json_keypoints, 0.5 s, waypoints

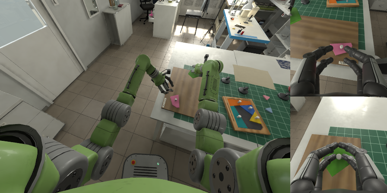R 751 -367 122, 73 -12 -67, -16 -99 1, 0, tips 18 -7 146, 18 6 146, -18 14 146, -18 -13 147. L 551 -139 121, -11 -69 -71, -99 16 0, 27, tips 18 21 146, 18 -22 147, -18 -22 146, -18 22 146. Base. Camera 106 2 657, 57 3 -82, 5 -100 0
{"right": {"points": [663.7, -353.2, 203.4, 752.7, -357.5, 122.4, 749.5, -377.3, 122.5], "thumb": [18.4, -6.9, 145.9], "index": [18.4, 6.3, 145.7], "middle": [-18.4, 14.2, 146.4], "ring": [-18.4, -13.2, 146.7]}, "left": {"points": [563.9, -55.6, 206.6, 527.5, -135.1, 121.1, 574.1, -142.5, 121.2], "thumb": [18.4, 21.1, 146.1], "index": [18.4, -22.0, 146.8], "middle": [-18.4, -21.9, 146.5], "ring": [-18.4, 21.8, 146.3]}, "base": [0.0, 0.0, 0.000]}

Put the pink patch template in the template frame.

{"right": {"points": [652.1, -359.3, 203.3, 736.6, -330.9, 122.4, 740.8, -350.5, 122.4], "thumb": [18.4, -5.1, 145.0], "index": [18.4, 3.2, 144.3], "middle": [-18.4, 8.8, 144.5], "ring": [-18.4, -7.2, 144.6]}, "left": {"points": [547.9, -126.8, 173.4, 501.7, -201.5, 88.2, 547.4, -214.5, 88.1], "index": [18.4, -22.5, 147.0], "middle": [-18.4, -21.3, 146.7], "ring": [-18.4, 22.6, 146.6]}}
